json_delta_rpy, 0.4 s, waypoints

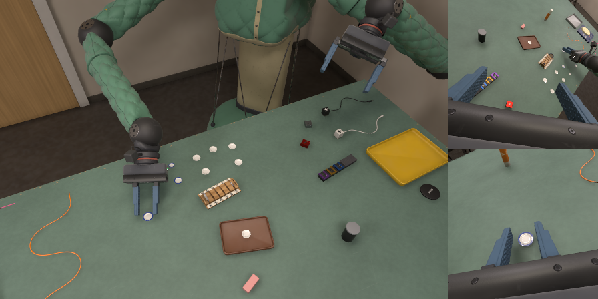R 1024 80 28, 76 41 -50, 47 -88 0, 36. L 578 442 266, 81 -14 -57, -1 -98 22, 110. Camera 1319 445 766, -59 -28 -76, -42 91 0

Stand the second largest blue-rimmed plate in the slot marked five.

{"right": {"position": {"x": -0.4, "y": 0.1, "z": -11.8}}, "left": {"position": {"x": 0.5, "y": -0.4, "z": 0.4}}}
